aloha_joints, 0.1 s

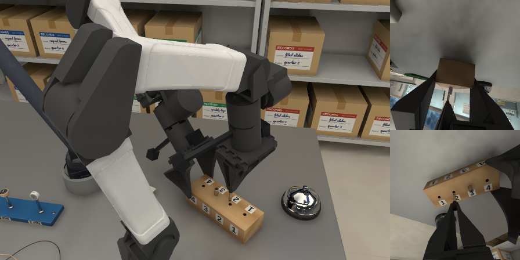R joints 15 -15 122 62 91 5, 257 -247 96, 18 3 -98, -18 98 0, 8. L joints 70 23 106 6 90 0, 226 -162 33, 24 -66 -71, 94 34 0, 64. Camera 1 -637 544, 34 75 -56, 91 -42 0
[1.227, 0.405, 1.856, 0.105, 1.573, 0.003, 0.85, 0.260, -0.258, 2.133, 1.089, 1.589, 0.082, 0.10]

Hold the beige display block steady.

[1.227, 0.405, 1.856, 0.105, 1.573, 0.003, 0.72, 0.252, -0.257, 2.145, 1.079, 1.582, 0.068, 0.00]
